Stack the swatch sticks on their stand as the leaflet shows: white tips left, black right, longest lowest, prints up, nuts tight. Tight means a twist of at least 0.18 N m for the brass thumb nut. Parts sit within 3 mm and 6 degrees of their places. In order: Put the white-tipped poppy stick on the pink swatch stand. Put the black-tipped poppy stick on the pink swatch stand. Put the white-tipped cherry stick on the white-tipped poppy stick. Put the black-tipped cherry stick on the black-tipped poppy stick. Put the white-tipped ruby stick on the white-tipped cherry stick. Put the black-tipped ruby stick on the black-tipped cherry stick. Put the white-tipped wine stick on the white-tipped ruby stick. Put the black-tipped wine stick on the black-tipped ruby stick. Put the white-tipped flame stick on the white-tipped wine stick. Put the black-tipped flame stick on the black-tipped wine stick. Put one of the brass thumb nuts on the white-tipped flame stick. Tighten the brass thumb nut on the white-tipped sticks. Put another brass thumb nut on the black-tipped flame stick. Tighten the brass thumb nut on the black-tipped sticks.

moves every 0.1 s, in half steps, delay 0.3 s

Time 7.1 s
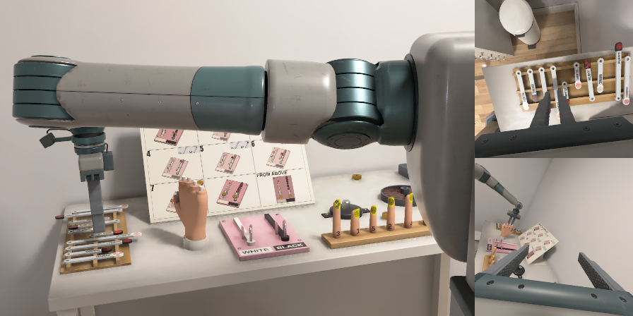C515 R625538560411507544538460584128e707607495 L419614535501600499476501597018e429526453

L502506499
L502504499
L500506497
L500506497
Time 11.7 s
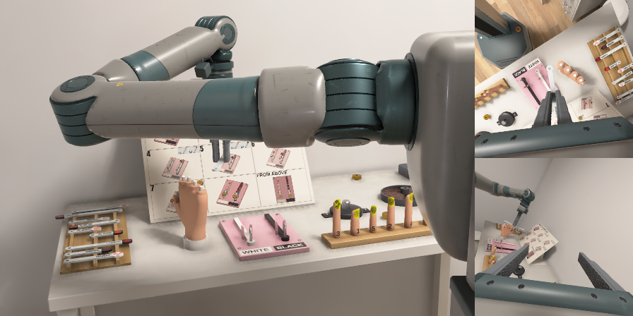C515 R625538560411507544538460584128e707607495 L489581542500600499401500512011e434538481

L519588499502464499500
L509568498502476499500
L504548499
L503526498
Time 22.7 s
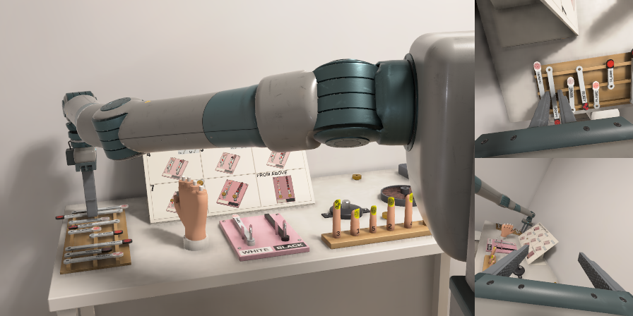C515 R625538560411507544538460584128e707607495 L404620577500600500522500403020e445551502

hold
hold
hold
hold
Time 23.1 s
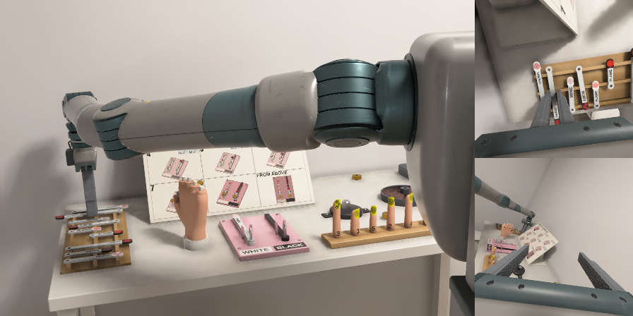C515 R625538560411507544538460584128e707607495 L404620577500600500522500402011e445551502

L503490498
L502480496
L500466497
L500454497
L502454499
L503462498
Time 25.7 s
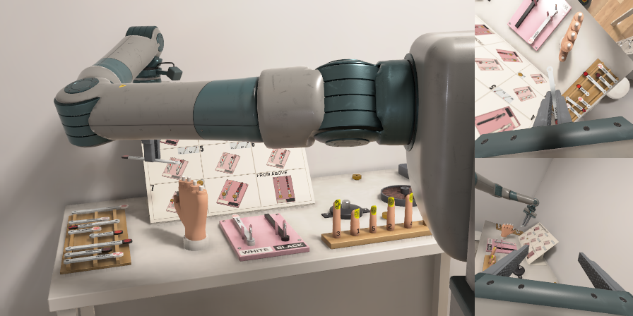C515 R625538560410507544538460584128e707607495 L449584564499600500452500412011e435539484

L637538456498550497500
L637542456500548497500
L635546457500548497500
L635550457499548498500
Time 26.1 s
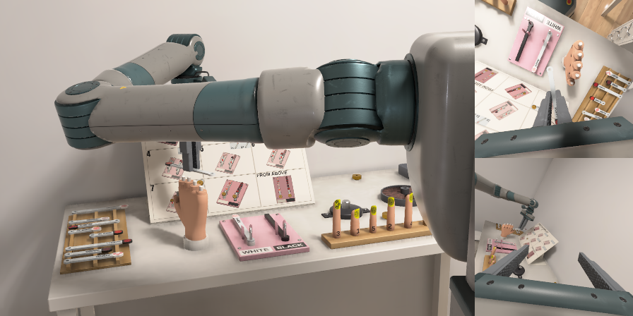C515 R625538560410507544538460584128e707607495 L472589558499600500429499429011e435540483

L632552457498548497500
L629552459498548497500
L614550463499544498500
L596546469499536498500
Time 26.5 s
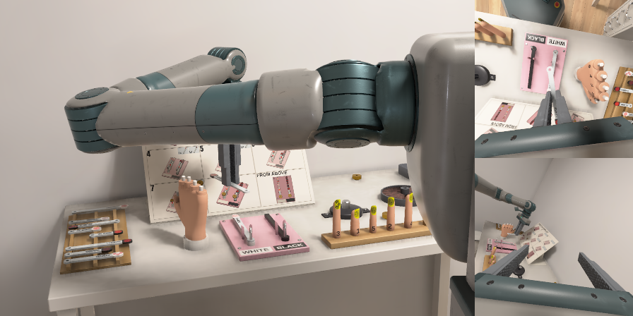C515 R625538560411507544538460584128e707607496 L494597551499600500413499451011e437544488

L566540478500524500500
L541532485
L521520492
hold
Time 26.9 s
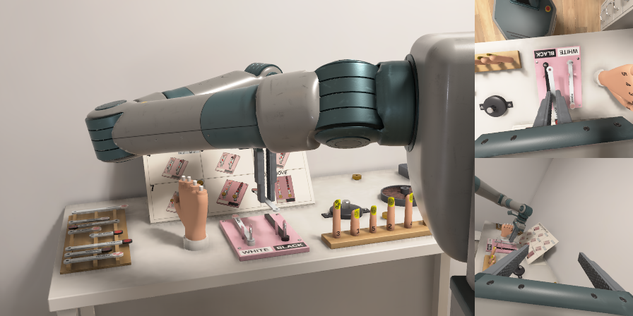C515 R625538560411507544538460584128e707607496 L512605546500600499403499474011e443551498

hold
hold
L500498497
hold
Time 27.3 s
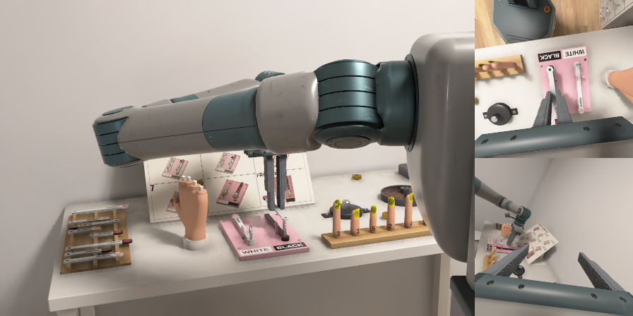C515 R625538560411507544538460584128e707607496 L516609545500600499403499477011e445554501

hold
hold
L499500498
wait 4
L500500497
L502504496502502499500
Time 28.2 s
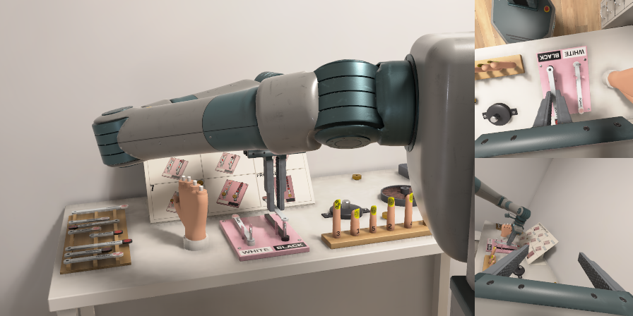C515 R625538560411507544538460584128e707607496 L515609545500600499403499477011e445554501

L502508496
L502512496
L500516497500500500500
L500520497
L502522499
L502522499
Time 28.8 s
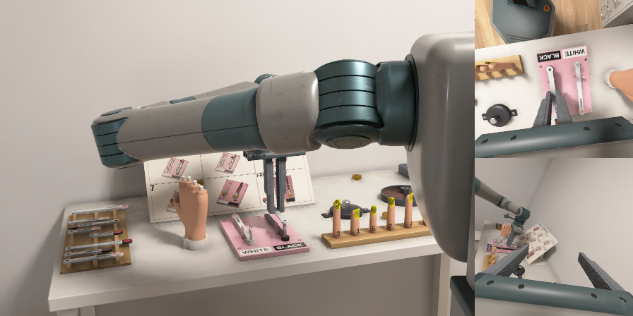C515 R625538560411507544538460584128e707607496 L516611544500600500402500478011e444554500

L502522499
L500522497
L502518499
L502512499
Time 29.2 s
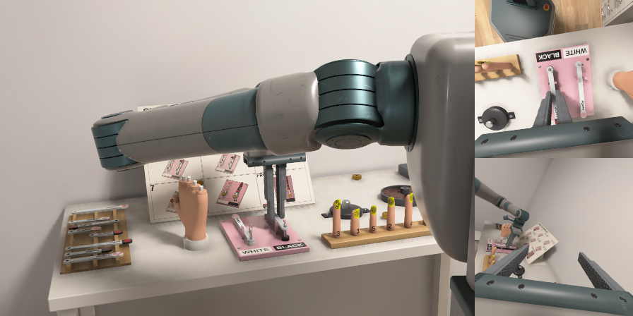C515 R625538560411507544538460584128e707607496 L516615544500600500403500478011e444556499

L502506499
hold
hold
L500498497500500500510
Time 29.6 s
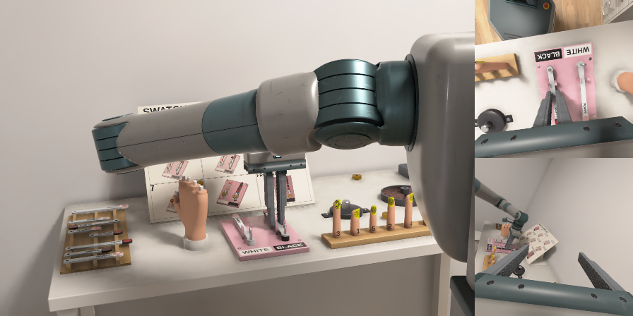C515 R625538560411507544538460584128e707607496 L516618544500600500403500478011e444557499

L500498497500500500509
hold
hold
L502494499
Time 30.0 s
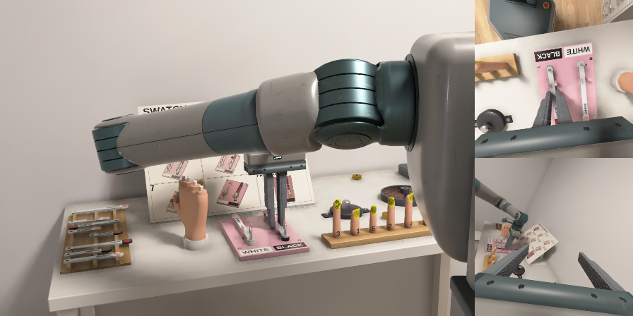C515 R625538560411507544538460584128e707607496 L516618544500600500403500478021e444557499

L497476500500502500500
L490456503500506500500
L462440513500516500500
L432432526500528500500
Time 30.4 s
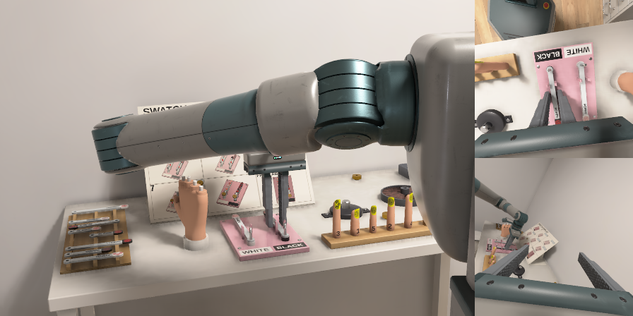C515 R625538560411507544538460584128e707607496 L516618544500600500403500478020e444557499

L408430533500536500500
L396432537500540500500
L390434539501542502500
L389434542501542502500
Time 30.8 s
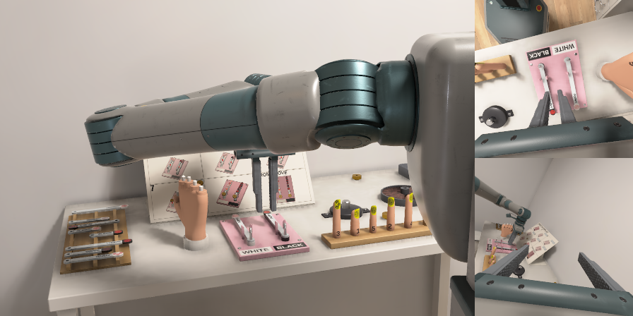C515 R625538560411507544538460584128e707607496 L508609547500600500401500488020e442553497

L388436543501542502500
L387436542501542502500e489472478
L387440542501542502500e492476486
L387442542501542502500e496480495
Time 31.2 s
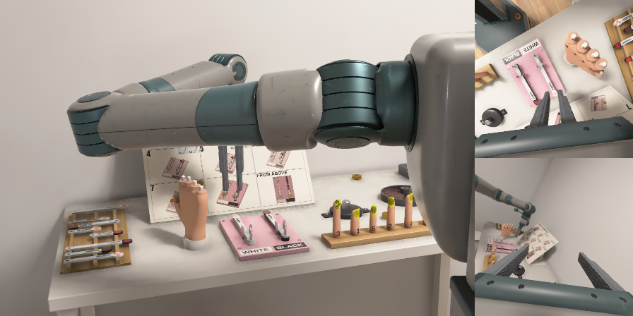C515 R625538560411507544538460584128e707607496 L490598554500600500401500512020e438545489

L385446543501542502500e501488504
L383446544501540502500e504490512
L381450544501540502500e507490520
L381456544501542502500
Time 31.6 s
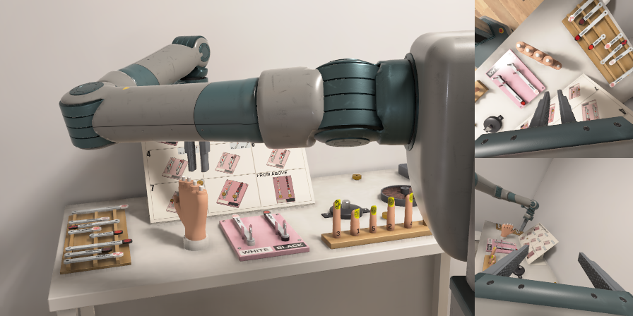C515 R625538560411507544538460584128e707607495 L470588561501600500407501536020e436541486

L379464545502542503500
L377472546502542503500
L377484546501542504500
L377498546501542504500
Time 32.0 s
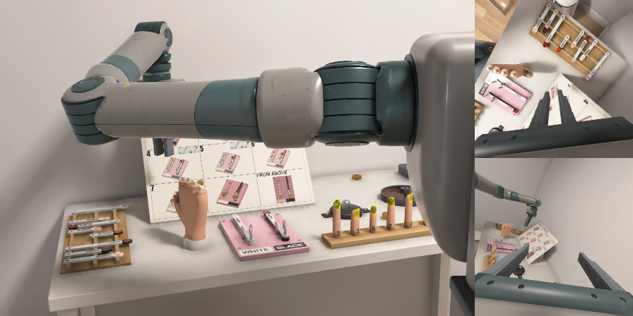C515 R625538560411507544538460584128e707607496 L450580569502600500418502557020e437539488

L380518546501542504500
L383538544502542503500
L397564539501542504500
L411586534501542504500
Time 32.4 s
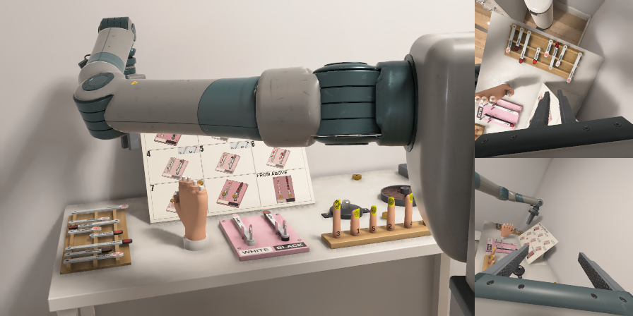C515 R625538560411507544538460584128e707607496 L429578576502600499434502575020e440538496

L432606526501542504500
L449614518501540504500
L468612511501536504500
L480598507501530504500
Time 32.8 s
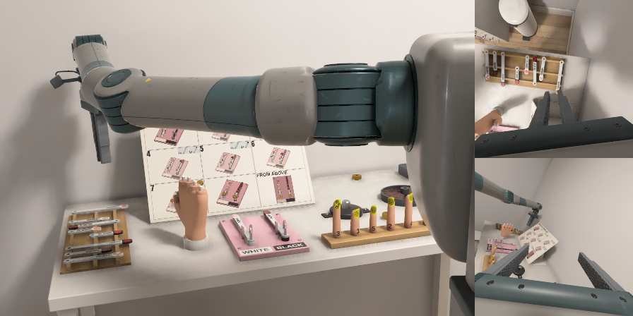C515 R625538560411507544538460584128e708607496 L412590583503600499455502589020e446538507

L491574504502520503500
L497550500502512503500
L500528497
hold
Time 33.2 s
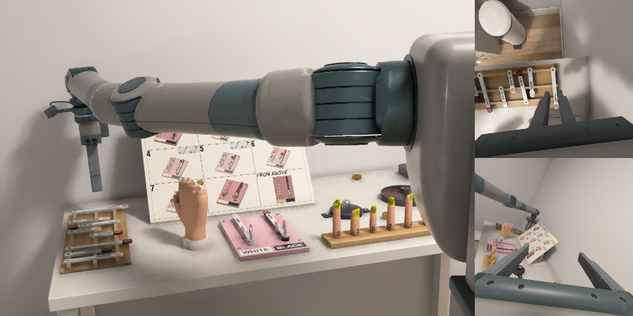C515 R625538560411507544538460584128e708607496 L406608585502600499473502596020e452543514

hold
hold
hold
hold
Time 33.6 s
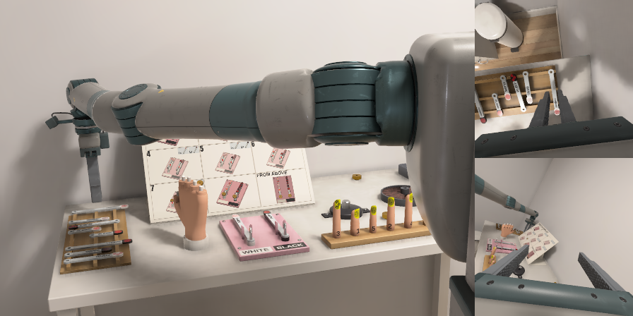C515 R625538560411507544538460584128e708607496 L405613585501600499477501597020e452546514

L503496498
L505494496
hold
L505496496
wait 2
L509508498
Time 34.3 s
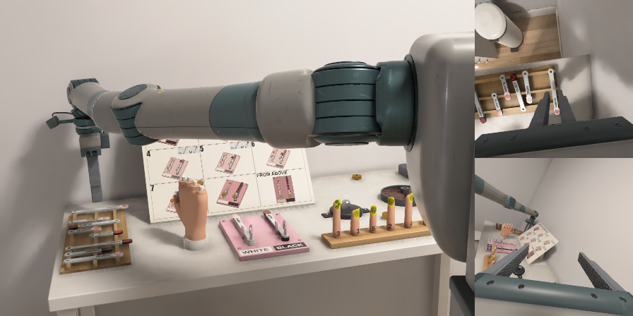C515 R625538560411507544538460584128e708607496 L406613585501600499477501597020e452546514

L512520499
L510524497
L506522498
L503514498
L503508498
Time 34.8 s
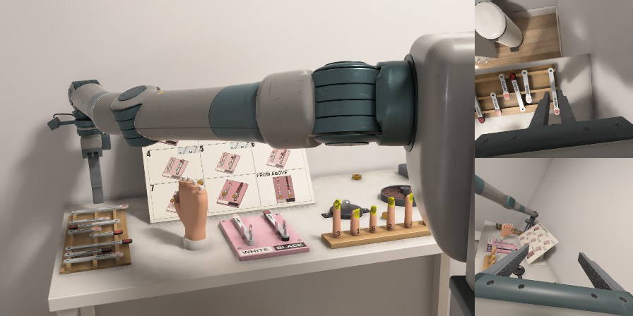C515 R625538560411507544538460584128e708607496 L407614585501600500477501597020e452547513

L503506498
L502504496
L502504496
L502504496
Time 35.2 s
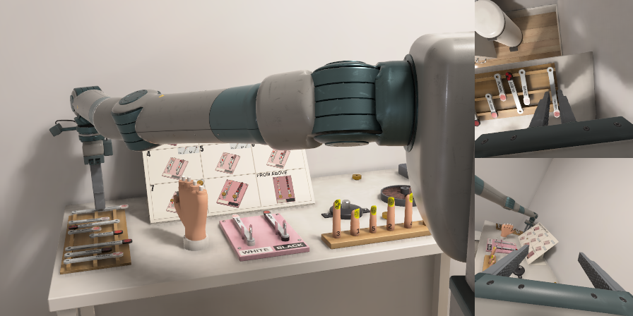C515 R625538560411507544538460584128e708607496 L407618585501600499477501597020e452549513

hold
L503500498
hold
L503498498500500500480
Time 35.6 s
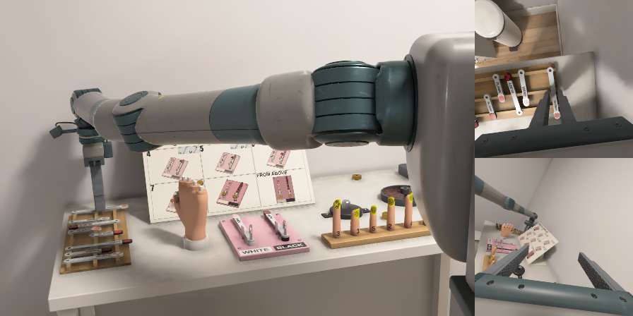C515 R625538560411507544538460584128e708607496 L407619585501600500477501597020e452550513

hold
hold
L502496496
L502492496
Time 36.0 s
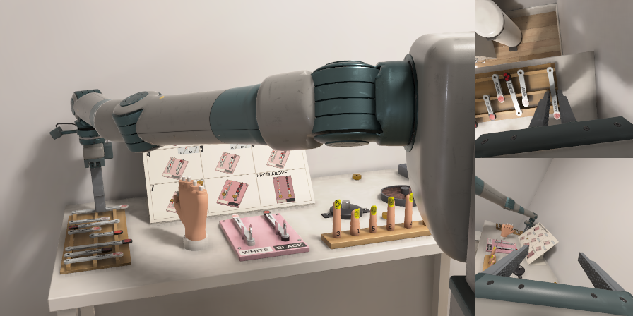C515 R625538560411507544538460584128e708607496 L407620585501600500477501597018e452550514

L502484496
L502472496
L502460496
L503454498
L503458498
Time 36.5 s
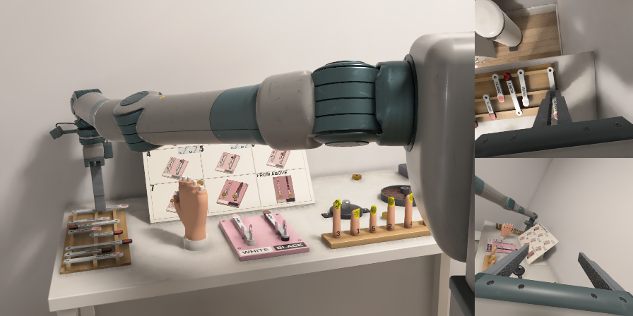C515 R625538560411507544538460584128e708607496 L407619585501600499477501597011e452549514

L505468496e500482500
hold
L502490496
hold
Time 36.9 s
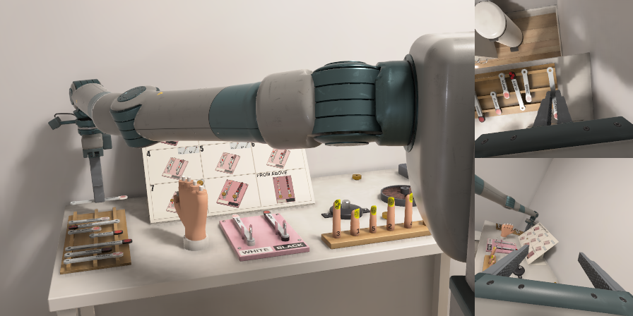C515 R625538560411507544538460584128e708607496 L407613585501600500477501597011e452547513

hold
hold
L501474492501494502500
L500450480501486502500
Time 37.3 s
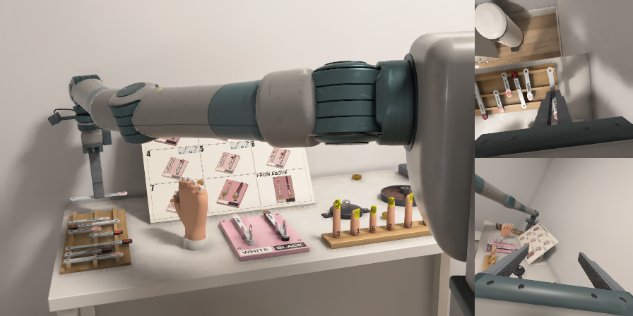C515 R625538560411507544538460584128e708607495 L407611585501600499477501597011e451545513

L502422456500474500500
L510408433502466499500
L525406412500460497500
L541410397500458497500
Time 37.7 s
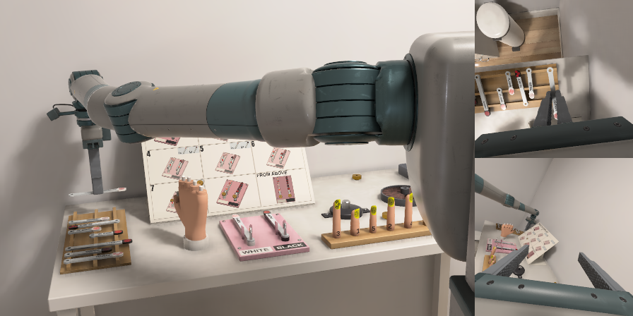C515 R625538560410507544538460584128e707607495 L407606584500600500472500596011e449544510

L560420393499456498500
L576428394499456498500
L591436398498456497500
L599444402499456496500
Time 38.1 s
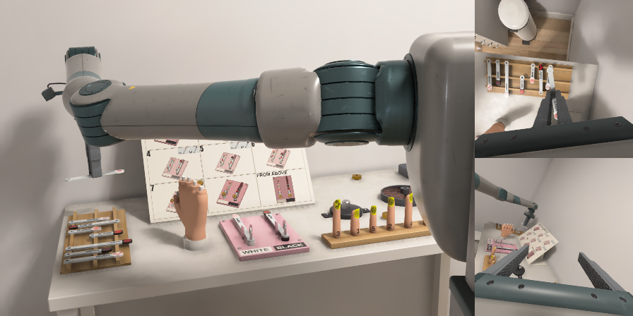C515 R625538560410507544538460584128e707607495 L411592570499600501451499587011e439541493

L608452407499456496500
L615458413498454497500
L622464420498454497500
L628470428498456497500
